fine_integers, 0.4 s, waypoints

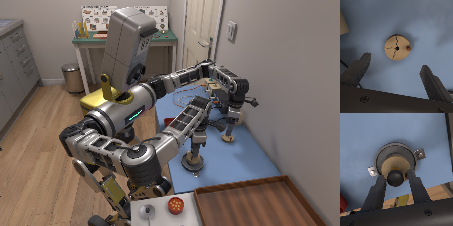R 356 58 79, 0 0 -100, 59 -81 0, 38. L 418 282 77, 0 -1 -100, 33 -94 0, 86. Base. Camera 568 -480 663, -43 69 -58, 84 54 3
35585,5782,7889,29842,9724,-70,3763,41790,28167,7687,30925,5230,-69,8574,0,0,0

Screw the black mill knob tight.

35559,5841,7884,29877,9644,-78,2709,41800,28150,7685,30924,5232,-69,8574,-1,-1,-3
